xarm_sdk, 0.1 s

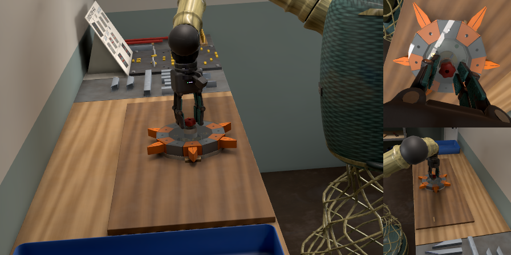R 587 120 102, 0 -1 -100, 92 39 0, 43. Camera 440 1735 704, 8 -93 -36, -100 -6 -6
arm.set_servo_cartesian([587.4, 120.4, 102.3, -179.9, 0.3, 112.7])
arm.set_gripper_position(323)

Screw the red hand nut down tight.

arm.set_servo_cartesian([587.6, 120.2, 101.6, -179.9, 0.3, 139.5])
